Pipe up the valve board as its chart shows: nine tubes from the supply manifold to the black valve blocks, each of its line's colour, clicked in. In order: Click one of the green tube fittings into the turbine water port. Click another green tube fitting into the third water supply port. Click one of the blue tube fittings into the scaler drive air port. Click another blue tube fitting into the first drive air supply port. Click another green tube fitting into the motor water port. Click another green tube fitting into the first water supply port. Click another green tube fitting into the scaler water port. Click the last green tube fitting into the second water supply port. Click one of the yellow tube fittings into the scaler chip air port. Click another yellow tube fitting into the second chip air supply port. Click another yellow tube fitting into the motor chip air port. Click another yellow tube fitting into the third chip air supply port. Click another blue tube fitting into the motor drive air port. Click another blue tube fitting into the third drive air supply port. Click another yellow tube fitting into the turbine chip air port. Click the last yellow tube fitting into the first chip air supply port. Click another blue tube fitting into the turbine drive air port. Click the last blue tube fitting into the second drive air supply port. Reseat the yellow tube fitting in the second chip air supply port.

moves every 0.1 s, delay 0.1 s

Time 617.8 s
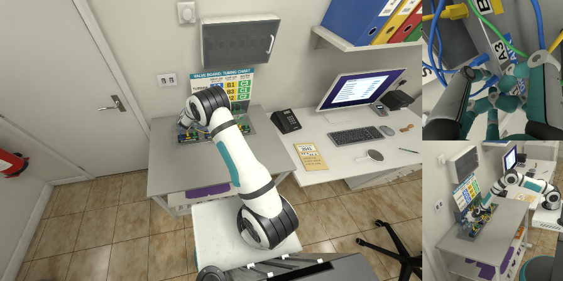C554 R462694443490565575407521470027t500483646i526491608m516521608r488517646l520507593e503576339

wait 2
R503493493
R506486486499500500500
R511480481498499499500
R517479478497499499500
R526478477496499499500
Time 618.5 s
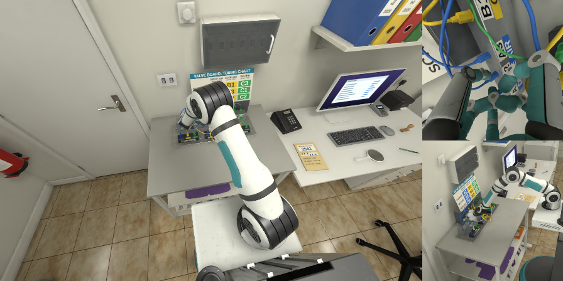C554 R464689438490567574407521469027t500483646i526491608m516521608r488516646l520507593e505569336

R534478476495499499500
R541480478495500499500
R545484481495501499500
R547487484494502499500
R549490485494502499500
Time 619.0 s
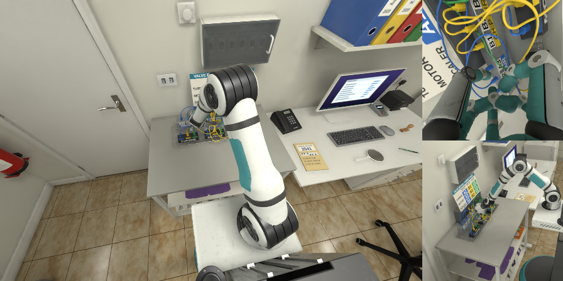C553 R483679426491573568408520466027t500483646i526492608m516521608r488516646l520507593e517553328

R550492487495503499500
R550493488495503499500
R550494489495503499500
R551495490495503500500
R551496490496503500500
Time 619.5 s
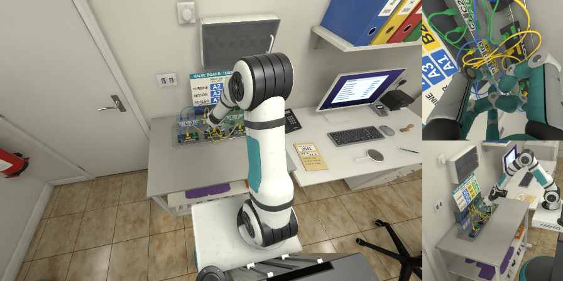C553 R512674419495580560407518469027t500483646i526492608m516521608r488516646l520507593e532543321

R551496491496504500500
R551497491496504500500
R551498491497504500500
R550498491497504500500
R549498491497504500500
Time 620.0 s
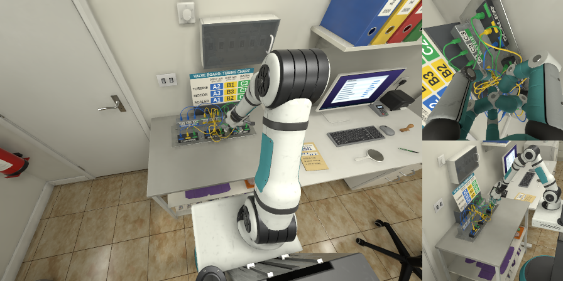C553 R539672415499584555405516474027t500483646i526492608m516521608r488516646l520507593e543540317

R549498491497504500500
R550498490497504500500
R551498490498504500500
R551498491499504500500
R550498491499505500500
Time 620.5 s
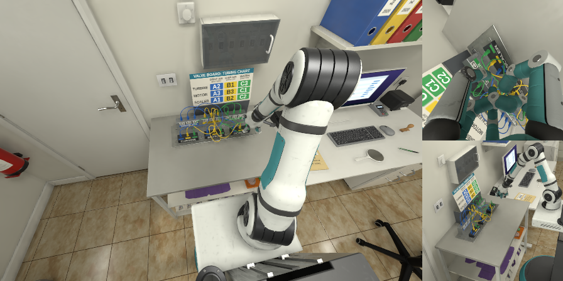C553 R567671411502586551403514480027t500483646i526492608m516521608r488516646l520507593e553539315

R549498491499505499500
R549497491499505499500
R549497491499505499500
R546497492500504499500
R542498492500504499500
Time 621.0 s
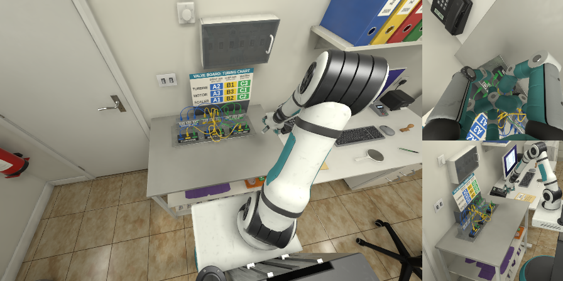C553 R594670408507587549402514489027t500483646i526492608m516521608r488516646l520507593e563540314

R536498493500504499500
R530498493500503499500
R524498495500503499500
R518498496501503499500
R510499497
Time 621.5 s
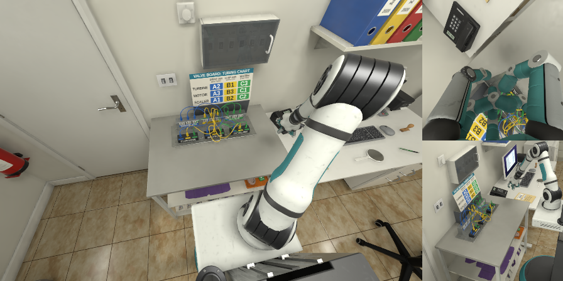C553 R611669405511587548401515495027t500483646i526492608m516521608r488516646l520507593e568542313

R503499498500501500500
hold
hold
hold
hold
R499499499
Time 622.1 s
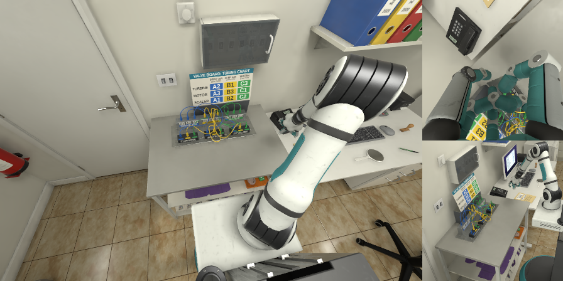C553 R613669405512587548401515496027t500483646i526492608m516521608r488516646l520507593e568542313

R498499499
hold
hold
hold
R493494501501499499500
R485490504501498499500
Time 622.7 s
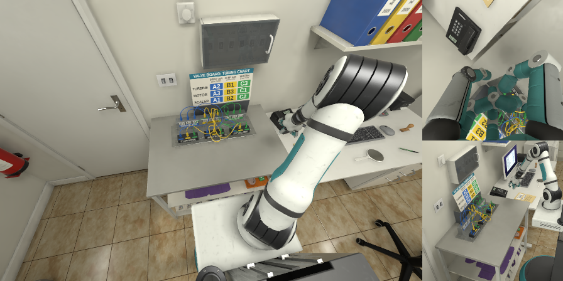C553 R612669405512587549401515496027t500483646i526492608m516521608r488516646l520507593e568542313

R476491507501497499500
R468495509502497498500
R460497511502497498500
R455498512502497498500
R452499513503498498500
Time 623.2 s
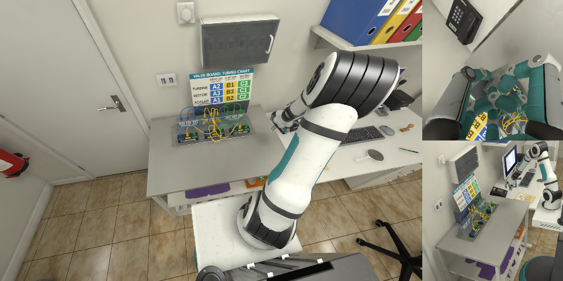C553 R598666409512585551402518492027t500483646i526492608m516521608r488516646l520507593e561539312

R451501514504498498500
R452501514505498498500
R451501514505498499500
R451500514506499500500
R451500514507499500500
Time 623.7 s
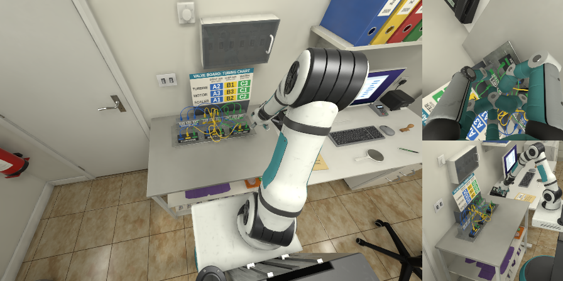C553 R568667418513580559403523490027t500483646i526492608m516521608r488516646l520507593e549539316

R451501514507499501500
R451502514507499502500
R452503514508499503500
R452503514508498503500
R453504514508498504500
